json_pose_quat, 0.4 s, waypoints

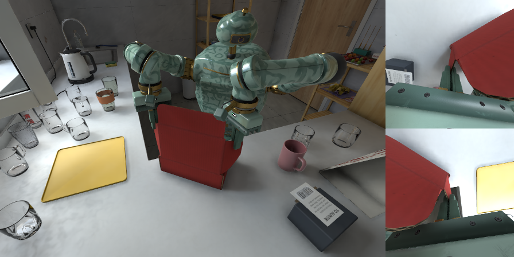R 621 -144 996, 5 0 -100, 71 -70 4, 2. L 614 132 996, 6 0 -100, -66 -75 -4, 2. Base. Camera 1037 170 1369, -73 -31 -61, -38 92 -1
{"right": {"position": [0.621, -0.144, 0.996], "rotation": [0.011, 0.922, 0.387, 0.023], "gripper": 0.002}, "left": {"position": [0.614, 0.132, 0.996], "rotation": [0.012, -0.935, 0.355, -0.025], "gripper": 0.002}, "base": [0.000, 0.000, 0.000]}

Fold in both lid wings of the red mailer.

{"right": {"position": [0.598, -0.127, 0.991], "rotation": [0.011, 0.986, 0.147, 0.075], "gripper": 0.000}, "left": {"position": [0.595, 0.113, 0.991], "rotation": [0.011, -0.990, 0.114, -0.079], "gripper": 0.000}, "base": [0.000, 0.000, 0.001]}
